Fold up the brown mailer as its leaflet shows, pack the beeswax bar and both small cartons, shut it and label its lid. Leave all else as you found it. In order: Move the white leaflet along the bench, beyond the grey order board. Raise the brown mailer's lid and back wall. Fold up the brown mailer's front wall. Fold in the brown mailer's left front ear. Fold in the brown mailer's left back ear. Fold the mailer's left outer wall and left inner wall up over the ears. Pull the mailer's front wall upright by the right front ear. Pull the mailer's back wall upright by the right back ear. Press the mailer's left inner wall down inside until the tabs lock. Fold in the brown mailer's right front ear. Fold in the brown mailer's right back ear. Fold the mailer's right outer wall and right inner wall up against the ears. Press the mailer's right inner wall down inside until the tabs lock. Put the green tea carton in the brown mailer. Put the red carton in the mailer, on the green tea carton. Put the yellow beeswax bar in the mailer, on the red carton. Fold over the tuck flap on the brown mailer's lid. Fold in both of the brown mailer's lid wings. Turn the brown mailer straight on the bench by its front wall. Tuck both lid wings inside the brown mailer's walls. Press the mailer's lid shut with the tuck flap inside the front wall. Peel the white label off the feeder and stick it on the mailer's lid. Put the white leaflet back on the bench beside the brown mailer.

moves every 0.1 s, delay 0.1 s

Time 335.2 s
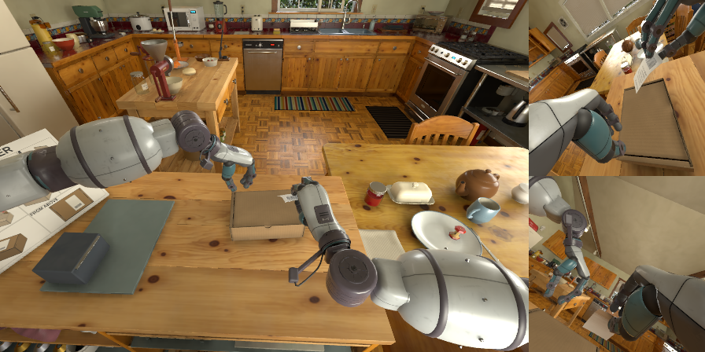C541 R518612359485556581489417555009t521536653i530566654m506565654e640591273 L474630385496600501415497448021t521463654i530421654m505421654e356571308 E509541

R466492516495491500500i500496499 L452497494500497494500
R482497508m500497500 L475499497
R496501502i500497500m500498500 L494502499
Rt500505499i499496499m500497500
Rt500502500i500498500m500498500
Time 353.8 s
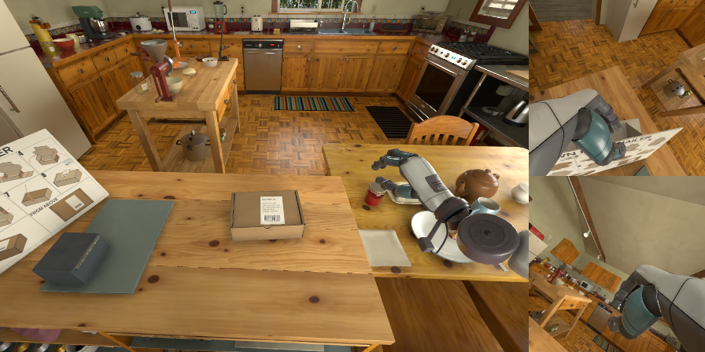C541 R576601370474556578482417553018t521538653i530577655m506577654e665564229 L279594373570562535571438467023t521464653i529421655m506420655e324541249 E509541

L508515496t500497500i500506500m500505500
L502506498t500496500i500506500m500505500
Li500507500m500505500
Lt500496500i500507499m500505499
Lt500496500i500502499m500500499
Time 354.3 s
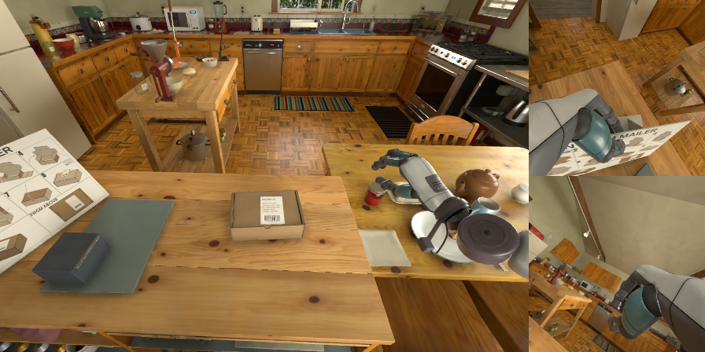C541 R576601370474556578482417554018t521538653i530577655m506577654e665564228 L282600371570562536571438467011t521460653i529429655m506427655e324539245 E509541

Lt500496500m500499500
Lt500496500
Lt500496500
Lt500496500
Lt500496500
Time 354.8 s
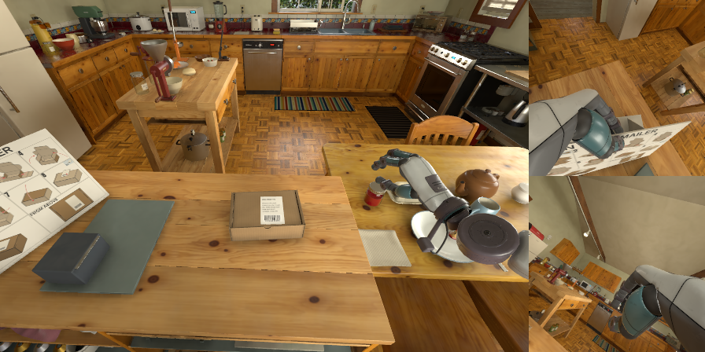C541 R576601370474556578482417554018t521538653i530577655m506577654e665564228 L282600371570562535571438467003t522454653i530431655m506428655e324539245 E509541

Lt500498500
Lt501491497i500507497m500504498
Lt502481492i500515494m500508496
Lt503473488i499520492m500510495
L501499499i499519492
L501498499t503475489
hold
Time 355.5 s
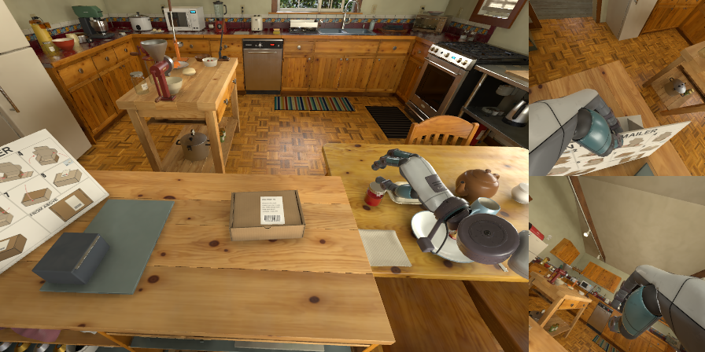C541 R576601370474556578482417554018t521538653i530577655m506577654e665564228 L282600371570562535571438467000t521450652i529433654m505430654e324539244 E509541

hold
hold
L500485499
L500470499e500500496
L500462499
L500463500
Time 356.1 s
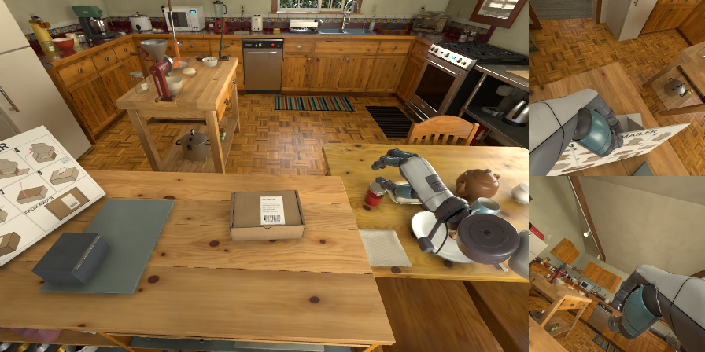C541 R576601370474556578482417554018t521538653i530577655m506577654e665564228 L282594371570562536572438468000t521450652i529433654m505429654e324538243 E509541

L500465500
L501465500
L505467499500501500500
L510470498500502500500
L520476497500504499500
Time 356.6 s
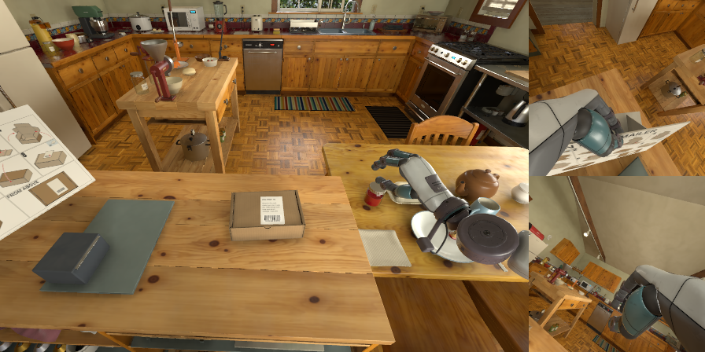C541 R576601370474556578482417554018t521538653i530577655m506577654e665564228 L283576371570562536572439467000t521450652i529433654m505430654e324537243 E509541

L530482496500506499500
L541490494500508499500
L550496493500510499500
L555499492500510499500
L556499492500510499500e500494482
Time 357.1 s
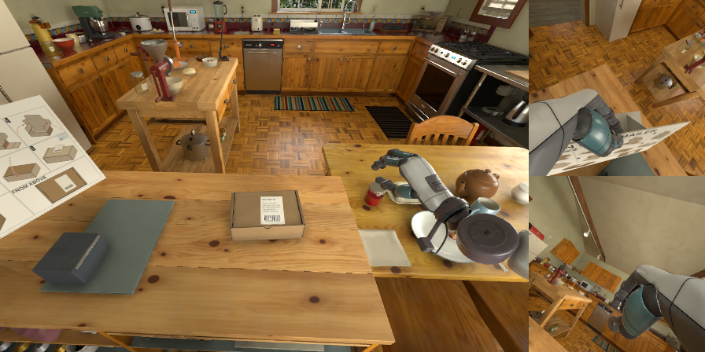C541 R576601371474556578482417554018t521538653i530577655m506577654e665564228 L300569368573562527568439459000t521450652i529433654m505430654e323533236 E509541

L555499492500510499500e500496486
L555500493500511499500e500498490
L555499493500511499500
L555499493499511499500
L556499492499510499500
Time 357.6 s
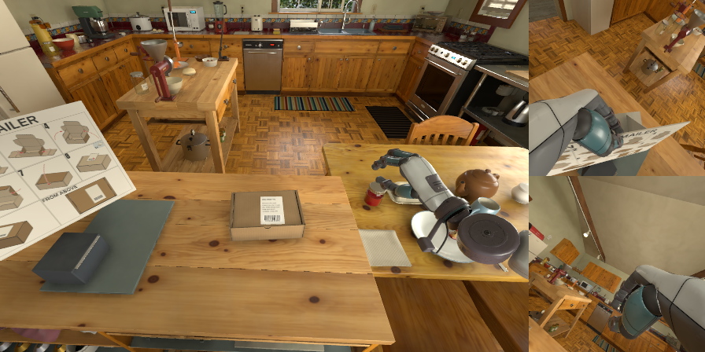C541 R576601370474556578482417553018t521538653i530577655m506577654e665564228 L330568364577563514559439448000t521450652i529433654m505430654e323530228 E509541

L557500492500510499500
L556500492500511499500
L556499493499511499500
L555499493499510499500e499507508
L555500493500510499500
